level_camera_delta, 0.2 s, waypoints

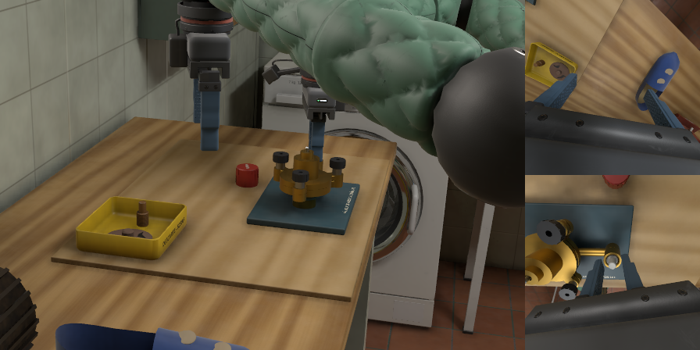R 110 468 1470, 0 100 0, -4 0 100, 30. L -60 306 1046, 0 100 0, 14 0 -99, 110. Camera 553, 1 33 94, 100 -4 0

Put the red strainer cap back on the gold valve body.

R501493500500500500500 L500500500
